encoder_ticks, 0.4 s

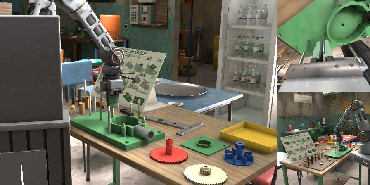R joints 67 11 131 0 38 10, 190 -302 108, 0 0 -100, -97 -23 0, 9. Torso joints 474. Base. Camera -1087 -108 474, 95 -22 -24, -22 -97 1
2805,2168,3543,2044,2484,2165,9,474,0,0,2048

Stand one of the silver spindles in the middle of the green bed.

2805,2171,3543,2044,2479,2165,24,474,0,0,2048
